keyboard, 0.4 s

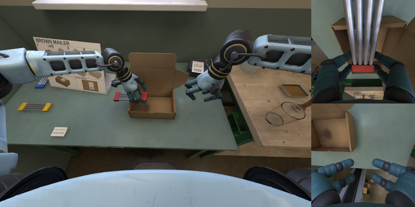R 174 380 272, -14 99 0, 99 14 -4, 33, tips 19 -25 109, 19 25 109, -19 25 109, -19 -25 110. L -73 454 334, 36 93 -4, 9 1 100, 37, tips 19 27 130, 19 -27 131, -19 -32 131, -19 31 131. Base. Head 0 57. Camera 582, 0 84 54, 100 0 0

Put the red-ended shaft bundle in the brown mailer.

L> d79 r4 w8 q3 x15
